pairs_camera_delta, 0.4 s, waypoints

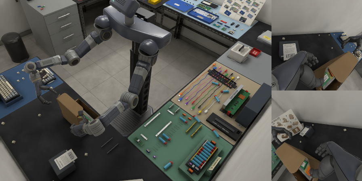R -551 47 1377, 80 46 38, -37 88 -29, 55, tips 15 12 124, 21 82 125, 4 82 125, -12 82 122, -27 85 109. L -342 193 1259, -19 -24 95, 83 -56 3, 54, tips 15 -12 125, 21 -81 125, 4 -82 125, -12 -82 121, -27 -84 109. Base. Camera 2075, 3 -66 -75

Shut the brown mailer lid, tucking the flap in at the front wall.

R: position x=+0 y=+6 z=+3 rotation rx=-5.1 ry=-16.5 rz=+1.5 grip=+1 thumb thumb_x=+0 thumb_y=+0 thumb_z=+0 index index_x=+0 index_y=+1 index_z=+0 middle middle_x=+0 middle_y=+0 middle_z=-1 ring ring_x=+0 ring_y=+0 ring_z=+0 little little_x=+0 little_y=+0 little_z=+0 | L: position x=-1 y=+4 z=+5 rotation rx=-13.7 ry=+2.9 rz=+8.8 grip=+1 thumb thumb_x=+0 thumb_y=+0 thumb_z=+0 index index_x=+0 index_y=+0 index_z=+0 middle middle_x=+0 middle_y=+0 middle_z=+0 ring ring_x=+0 ring_y=-1 ring_z=+0 little little_x=+0 little_y=+0 little_z=+0 | base forward=+0 left=+0 turn_left=+0.0
